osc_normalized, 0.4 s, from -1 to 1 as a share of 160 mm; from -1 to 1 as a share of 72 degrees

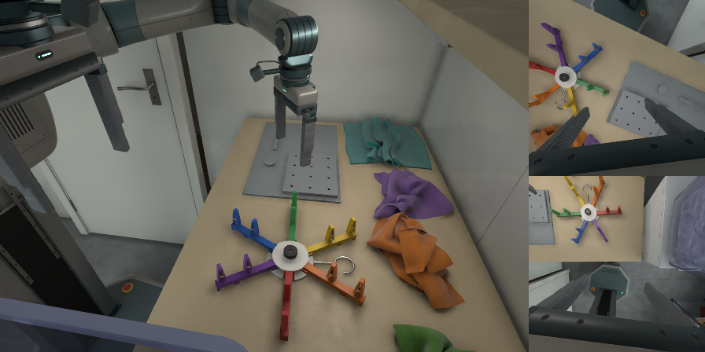R 412 -53 358, 0 0 -100, 0 -100 0, 128. L 608 340 189, 0 0 -100, -65 76 0, 128. Base. Camera 753 -278 592, -27 74 -62, 95 32 -3

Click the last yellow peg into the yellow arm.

done
